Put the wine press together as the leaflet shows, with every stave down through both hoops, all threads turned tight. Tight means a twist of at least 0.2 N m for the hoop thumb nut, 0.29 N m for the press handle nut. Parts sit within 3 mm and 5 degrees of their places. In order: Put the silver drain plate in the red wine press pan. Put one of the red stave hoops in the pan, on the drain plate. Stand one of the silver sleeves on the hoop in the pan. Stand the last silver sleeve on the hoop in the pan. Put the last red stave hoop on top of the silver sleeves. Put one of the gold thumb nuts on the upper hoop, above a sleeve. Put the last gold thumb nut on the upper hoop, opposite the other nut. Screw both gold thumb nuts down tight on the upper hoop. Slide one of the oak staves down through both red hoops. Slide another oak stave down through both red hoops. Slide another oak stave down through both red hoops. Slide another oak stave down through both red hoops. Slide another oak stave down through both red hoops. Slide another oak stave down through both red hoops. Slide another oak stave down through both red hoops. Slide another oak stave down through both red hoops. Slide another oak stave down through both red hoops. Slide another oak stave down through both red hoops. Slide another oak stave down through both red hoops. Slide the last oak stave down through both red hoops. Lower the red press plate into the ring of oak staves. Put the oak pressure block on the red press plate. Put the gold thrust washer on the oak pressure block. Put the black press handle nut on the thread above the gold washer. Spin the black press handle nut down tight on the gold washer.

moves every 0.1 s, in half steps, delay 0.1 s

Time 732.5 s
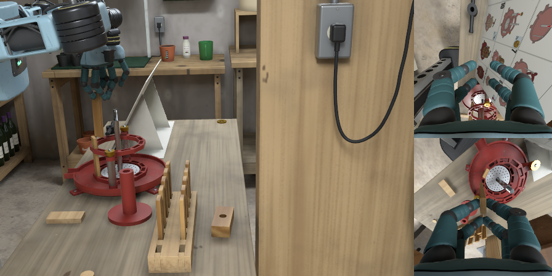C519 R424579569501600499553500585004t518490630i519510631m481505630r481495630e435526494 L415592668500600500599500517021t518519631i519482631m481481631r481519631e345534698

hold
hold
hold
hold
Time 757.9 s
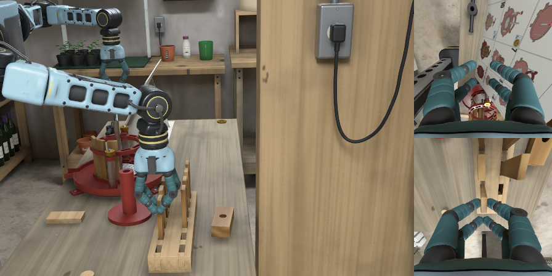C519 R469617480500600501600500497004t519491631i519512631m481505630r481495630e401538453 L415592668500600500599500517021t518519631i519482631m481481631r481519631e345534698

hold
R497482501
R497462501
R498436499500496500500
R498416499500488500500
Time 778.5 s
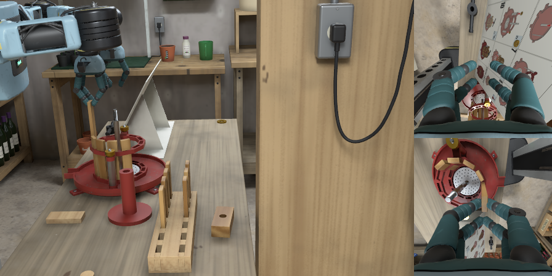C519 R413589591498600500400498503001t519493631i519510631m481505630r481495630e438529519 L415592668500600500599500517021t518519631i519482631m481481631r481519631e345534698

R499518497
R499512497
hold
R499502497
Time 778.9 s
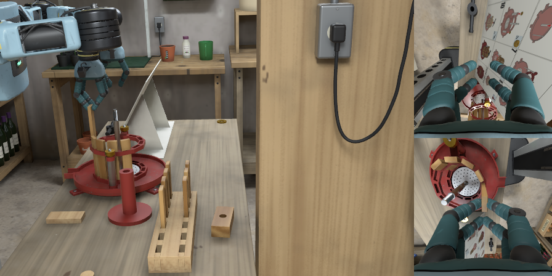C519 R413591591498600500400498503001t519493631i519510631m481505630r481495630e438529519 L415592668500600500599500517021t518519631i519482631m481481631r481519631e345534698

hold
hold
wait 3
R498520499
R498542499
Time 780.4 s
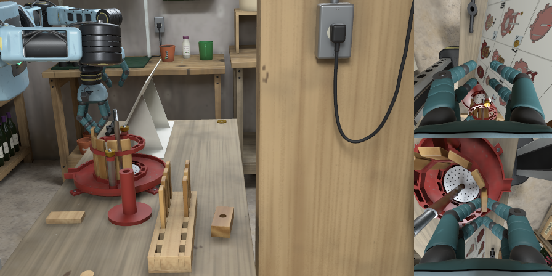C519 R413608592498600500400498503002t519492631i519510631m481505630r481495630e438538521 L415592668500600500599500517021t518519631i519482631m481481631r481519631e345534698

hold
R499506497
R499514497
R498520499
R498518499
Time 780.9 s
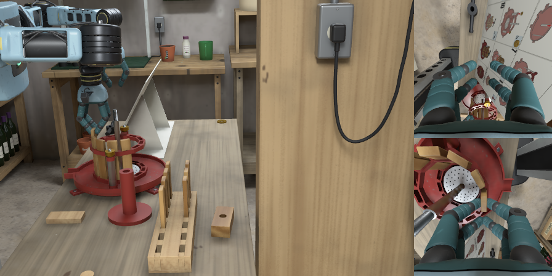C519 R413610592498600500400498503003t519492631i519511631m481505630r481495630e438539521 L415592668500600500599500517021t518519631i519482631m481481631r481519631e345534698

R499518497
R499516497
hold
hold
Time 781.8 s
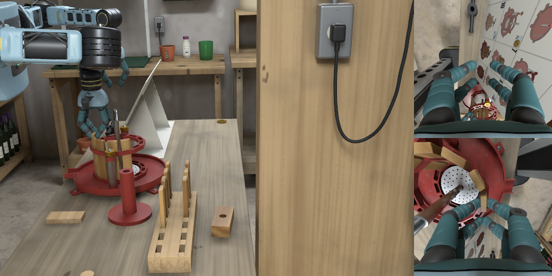C519 R413613592498600500400498503005t519491631i519512632m481506630r481494630e438540521 L415592668500600500599500517021t518519631i519482631m481481631r481519631e345534698

Rt500495500i500505500m500505500r500495500
R499500497t500492499i500507499m500508500r500492500
Rt500494500m500508501r500492501
Ri500501500
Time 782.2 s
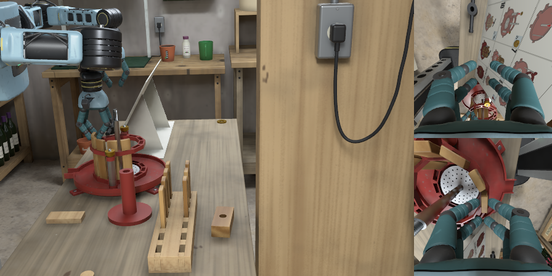C519 R413613592498600500400498503017t519485631i519518632m481512630r481488630e438541521 L415592668500600500599500517021t518519631i519482631m481481631r481519631e345534698

R499496497
R499480497i500498500m500502500r500498500
R499458497500504500500t500499500m500503500r500498500
R499428497500520500500m500502500r500498500e503464492
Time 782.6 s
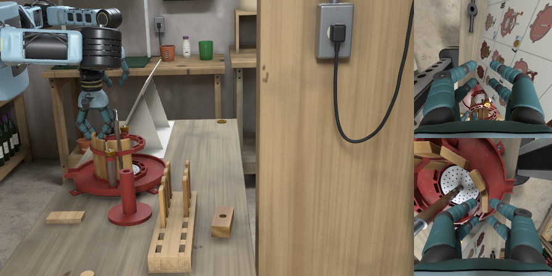C519 R413612592498600500400498503019t519483631i519518632m481516631r481484631e438539521 L415592668500600500599500517021t518519631i519482631m481481631r481519631e345534698

R499406496500540500500e501452490 Le502498501
R504388489500556500500e501444479
R511384474500566500500e499448466
R527402446500572500500e497454435
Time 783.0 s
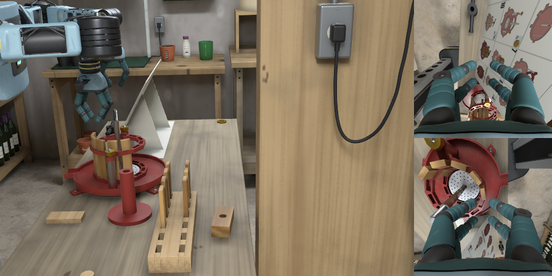C519 R413595591499600501404499528020t519482631i519518631m481518631r481482631e438530517 L415592668500600500599500517021t518519631i519482631m481481631r481519631e345534698

R543428420499576502500e493464404
R555464398499580502500
R561488388497584501500
R562506384497588501500
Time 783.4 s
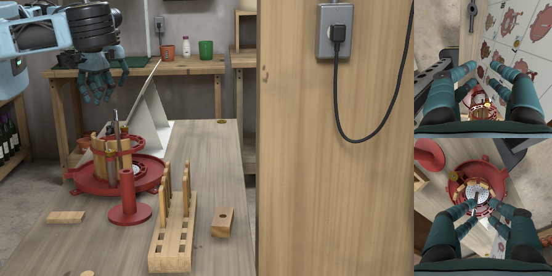C519 R421583577499600502427498568020t519482631i519518631m481518631r481482631e436526498 L415592668500600500599500517021t518519631i519482631m481481631r481519631e345534698

R562512384497590501500
R562514384497594501500
R563512382498596499500
R565512383498598499500e438508406
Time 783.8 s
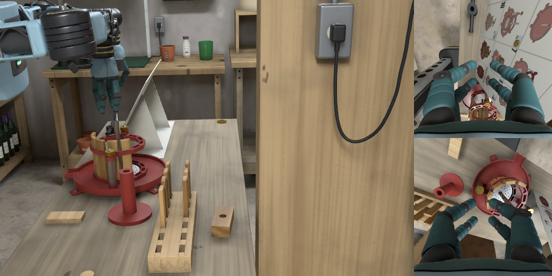C519 R433585557500600502474498597020t519482631i519518631m481518631r481482631e427529477 L415592668500600500599500517021t518519631i519482631m481481631r481519631e345534698

R563514382497598501500e434506415
R562514384497598501500
R562514384497596501500
R564514385498594499500
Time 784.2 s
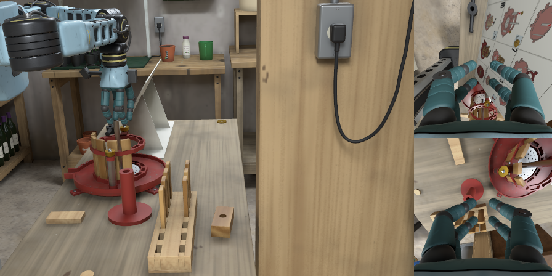C519 R444587537500600502533498594020t519482631i519518631m481518631r481482631e415530463 L415592668500600500599500517021t518519631i519482631m481481631r481519631e345535698

R565514383498592499500
R563514382497588501500
R563514382497584501500
R562518384497580501500
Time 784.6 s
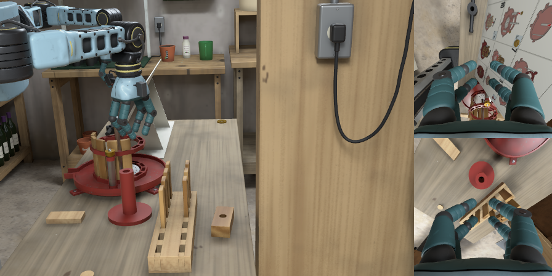C519 R456589516500600502578499562020t519482631i519518631m481518631r481482631e406533456 L415592668500600500599500517021t518519631i519482631m481481631r481519631e345535698

R561526388496576499500
R556546397496574499500
R546568412498568499500
R529584440498556499500e506512502
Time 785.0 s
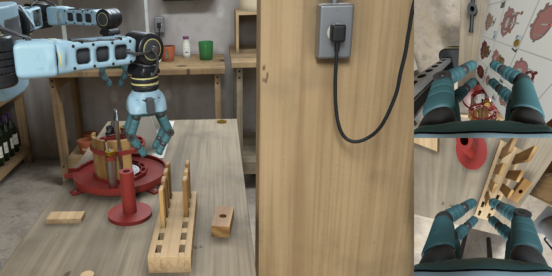C519 R466595497500600501598500520020t519482631i519518631m481518631r481482631e403535454 L415592668500600500599500517021t518519631i519482631m481481631r481519631e345535698

R516586467498540499500e513510507
R505560487
R499530496
R496508499499502497500
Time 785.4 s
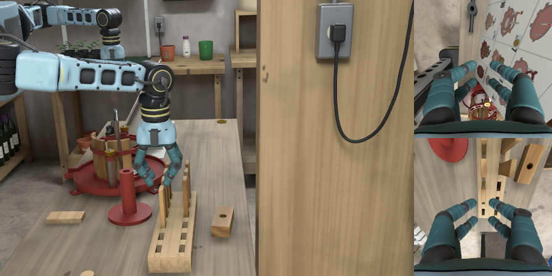C519 R470608492499600500600501498020t519482631i519518631m481518631r481482631e405536455 L415592668500600500599500517021t518519631i519482631m481481631r481519631e345534698

hold
hold
R499518502
R499534504
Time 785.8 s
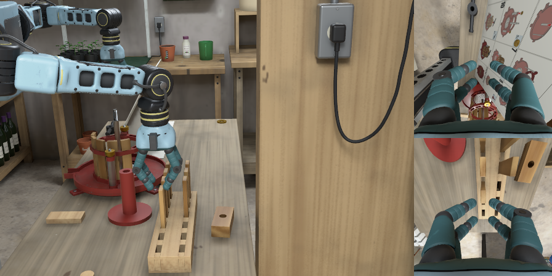C519 R469609492500600500600500497020t519482631i519518631m481518631r481482631e405537454 L415592668500600500599500517021t518519631i519482631m481481631r481519631e345534698

R499544502500502500500
R497540501
R496526499
hold
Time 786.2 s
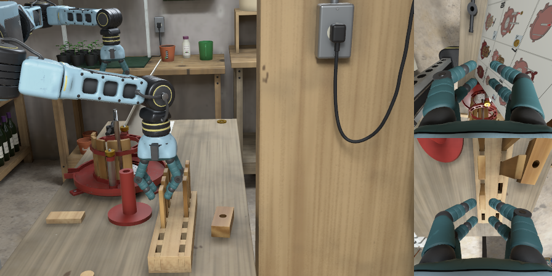C519 R470616492500600500600500497020t519482631i519518631m481518631r481482631e406538455 L415592668500600500599500517021t518519631i519482631m481481631r481519631e345534698

R498502499
Rt500505500i500494500m500495500r500505500
hold
Rt500505500m500495500r500505500
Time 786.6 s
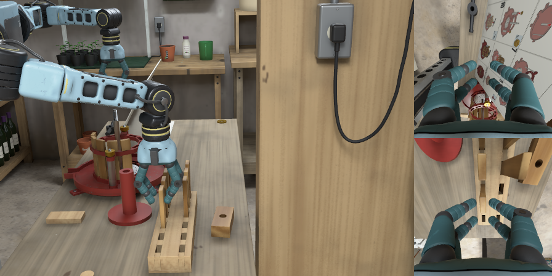C519 R470617492500600500600500497016t519484631i519516631m481516631r481484631e406538455 L415592668500600500599500517021t518519631i519482631m481481631r481519631e345534698

Rt500505500i500494500m500495500r500505500
Rt500505500i500494500m500495500r500505500
Rt500503500i500497500m500495500r500505500
Rt500500499i500500499m500495500r500505500
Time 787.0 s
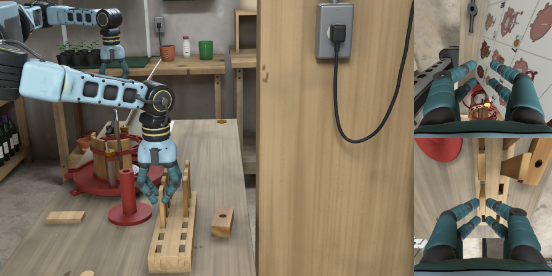C519 R470617492500600500600500497007t519488632i519511632m481510631r481490631e406538455 L415592668500600500599500517021t518519631i519482631m481481631r481519631e345534698

Rt500499499m500495500r500505500
Rt500505498i500492497m500496498r500504498
Rt500510497i500484494m500490495r500510495
Rt500515494i500478490m500483490r500517490
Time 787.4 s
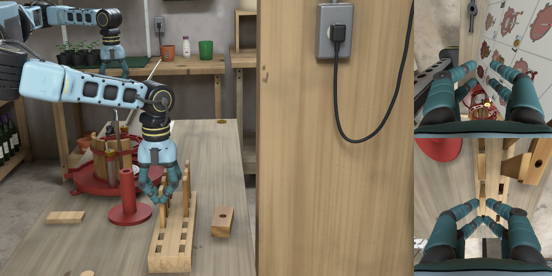C519 R470617492500600500600500497005t519489631i519510631m481506630r481494630e406538455 L415592668500600500599500517021t518519631i519482631m481481631r481519631e345534698

Rt500515493i500477488m500482489r500518489
hold
Rm500483490r500517490
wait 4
R497498501
hold
hold
R497498501
hold
hold
R498482499
R498462499500498500500
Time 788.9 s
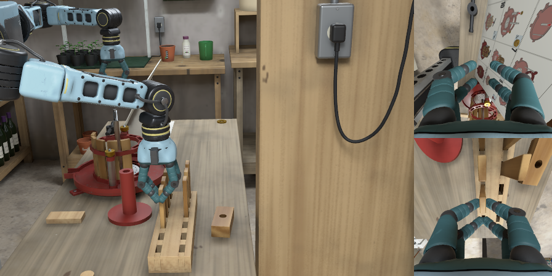C519 R469617492500600500600500497004t519490631i519510631m481505630r481495630e406538455 L415592668500600500599500517021t518519631i519482631m481481631r481519631e345534698

R498434499500494500500
R500414500500486500500
R502394501500474500500
R506382502500460500500
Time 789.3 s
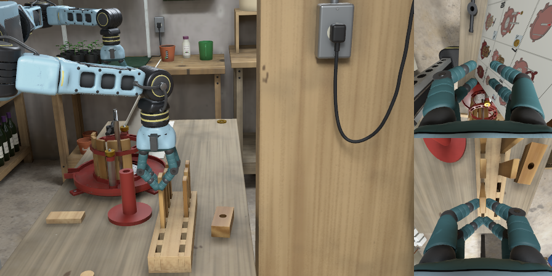C519 R470605492501600500600499502004t519490631i519510631m481505630r481495630e404536454 L415592668500600500599500517021t518519631i519482631m481481631r481519631e345534698

R505374504500450500500
R500374506499444502500e508470507
R486380523499442502500
R466394541499440502500
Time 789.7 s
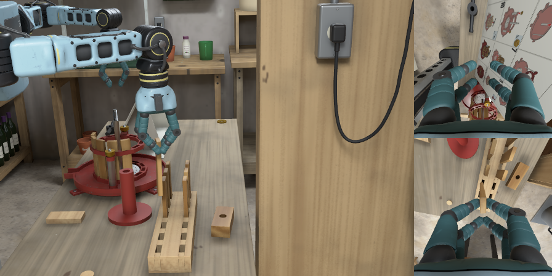C519 R470583493501600501595499532004t519490631i519510631m481505630r481495630e404531454 L415592668500600500599500517021t518519631i519482631m481481631r481519631e345534698

R443422565499436502500
R426450582499434502500
R417476592499432502500
R415490595500430500500
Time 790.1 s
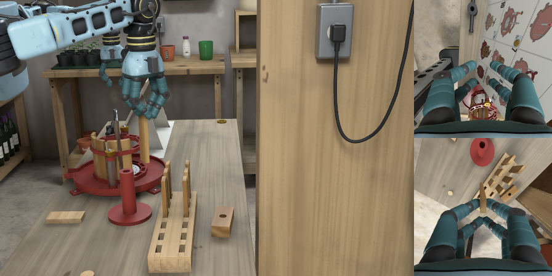C519 R461570505501600500576499565004t519490631i519510631m481505630r481495630e404529455 L415592668500600500599500517021t518519631i519482631m481481631r481519631e345534698

R413498597499428502500
R413500597501426503500e527484520
R414502599501426503500
R417500602501426503500
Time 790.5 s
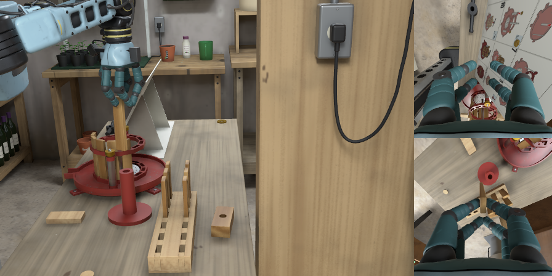C519 R446569522501600500540500592004t519490631i519510631m481505630r481495630e408527457 L415592668500600500599500517021t518519631i519482631m481481631r481519631e345534698

R422500606501428503500
R431500611501430503500
R442500615501432503500e573472583
R449502620502432501500
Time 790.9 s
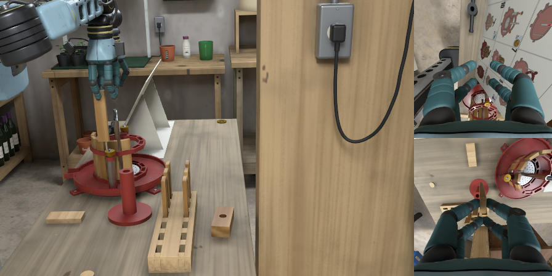C519 R433569541501600499498501600004t519490631i519510631m481505630r481495630e420523469 L415592668500600500599500517021t518519631i519482631m481481631r481519631e345534698

R457500623502434501500
R462500625504436501500
R466500626504440501500
R466500626502442501500e541488629
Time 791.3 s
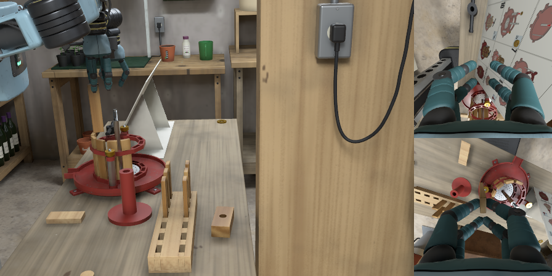C519 R426569563500600499459501591004t519490631i519510631m481505630r481495630e432519490 L415592668500600500599500517021t518519631i519482631m481481631r481519631e345535698

R466500626502444501500e529490633
R467504624502446501500e517494631
R466516621504446501500e508506628
R466528613504450499500e500516619
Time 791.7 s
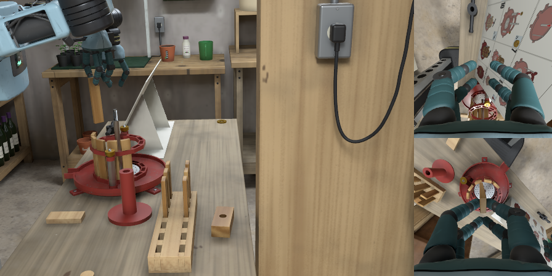C519 R421570585500600499431501572004t519490631i519510631m481505630r481495630e436518514 L415592668500600500599500517021t518519631i519482631m481481631r481519631e345534698

R473546584504458499500e498526589
R483556549504470499500e498526552
R491546520e501522522
R496524505503494499500
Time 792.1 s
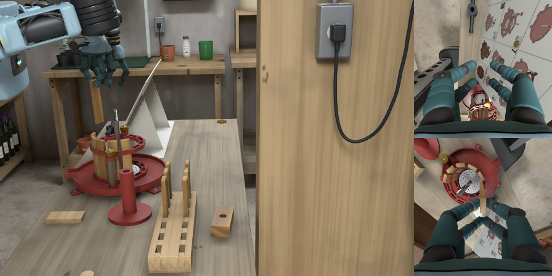C519 R417578599500600499416500554004t519490631i519510631m481505630r481495630e436522525 L415592668500600500599500517021t518519631i519482631m481481631r481519631e345534698

hold
hold
hold
hold
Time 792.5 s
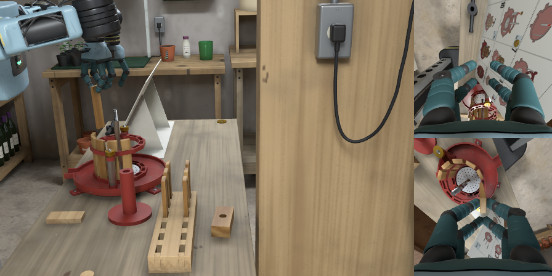C519 R417580600500600500415500553004t519490631i519510631m481505630r481495630e436522526 L415592668500600500599500517021t518519631i519482631m481481631r481519631e345534698

hold
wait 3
R498498495
hold
hold
